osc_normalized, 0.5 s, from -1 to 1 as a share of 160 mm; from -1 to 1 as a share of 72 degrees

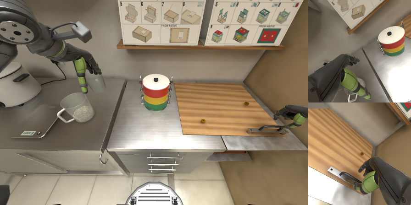R 389 -600 110, 0 0 -100, 100 -4 0, 20, tips 15 23 124, 15 72 126, 6 43 74, -10 40 66, -22 39 60. L 432 231 317, 0 0 -100, -100 0 0, 96, tips 15 12 123, 21 -106 124, 4 -106 125, -13 -107 122, -28 -104 102. Base. Head 0 46. Camera 102 5 541, 70 0 -72, 0 -100 0

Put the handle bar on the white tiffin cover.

[-0.002, 0.006, -0.192, 0.006, 0.008, -0.007, 0.82, 0.006, 0.054, -0.006, 0.005, -0.061, -0.007, 0.000, 0.000, 0.000, 0.000, 0.000, 0.000, -0.002, -0.002, -0.008, 0.000, 0.000, 0.000, 0.000, 0.000, 0.000, -1.00, 0.000, 0.000, 0.000, 0.000, 0.000, 0.000, 0.000, 0.000, 0.000, 0.000, 0.000, 0.000, 0.000, 0.000, 0.000, 0.000, 0.000, 0.000, 0.000, 0.000]
